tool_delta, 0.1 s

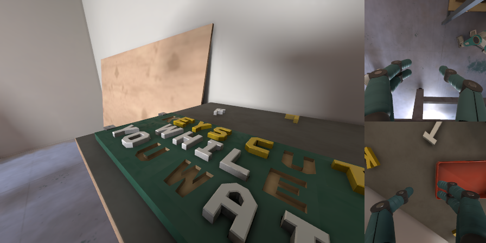R 517 48 111, 0 100 0, -100 0 -9, 48, tips 0 -33 145, 12 32 147, -12 32 147. L -547 -21 268, 0 100 0, 70 0 -71, 56, tips 0 37 145, 12 -35 147, -12 -36 146. Base. Camera 132, 0 34 94, 100 0 0

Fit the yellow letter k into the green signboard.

R529440502500501488499t500501500i500500500m500500500 L500500500500500500499t500500500i500499500m500500500 B500500500
